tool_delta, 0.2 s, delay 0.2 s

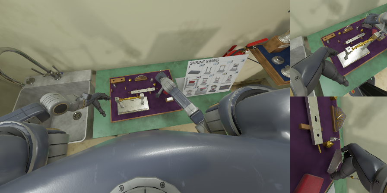R 145 696 437, 42 82 40, -69 1 72, 60, tips 15 -4 124, 15 98 126, 7 44 67, -10 40 60, -21 40 54. L -224 544 165, 44 85 -27, 1 -31 -95, 96, tips 15 12 123, 21 -106 124, 4 -106 125, -13 -107 122, -28 -104 102. Base. Head -9 67. Camera 751, 0 92 38, 100 0 0

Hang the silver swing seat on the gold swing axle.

R542450439516496516485t501523501i501479502m500500496r500501498l500501498 L499501500500500500500t500500500 B500500500 E500500
